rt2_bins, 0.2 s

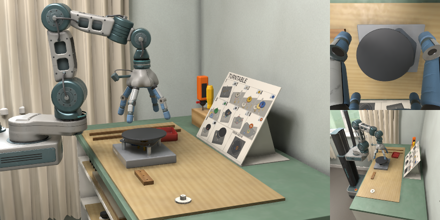R 446 -159 179, 0 0 -100, 71 70 0, 160, tips 0 -93 158, 93 0 158, 0 93 158, -93 0 158. Base. Camera -41 -1891 578, 30 93 -21, 95 -32 -2

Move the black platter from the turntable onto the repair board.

0 128 128 124 128 128 128 0 128 128 128 128 128 128 128 128 128 128 128 128 128 128 128
